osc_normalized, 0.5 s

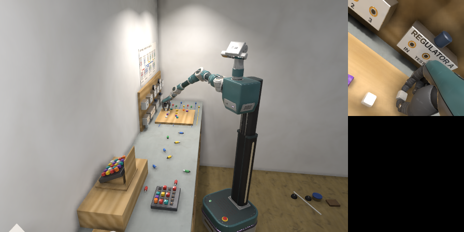R 266 -771 37, -1 0 -100, 86 -51 -1, 7, tips 15 30 124, 16 62 126, 6 44 75, -10 41 66, -21 39 59. Base. Camera 1059 1237 866, -37 -85 -39, -92 40 0

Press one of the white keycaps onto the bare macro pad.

[0.000, 0.000, 0.000, 0.000, 0.000, 0.000, 1.00, 0.012, 0.095, -0.034, 0.015, -0.099, -0.039, 0.001, 0.001, -0.017, 0.000, -0.001, -0.018, 0.003, -0.001, -0.018, 0.000, 0.000, 0.000]
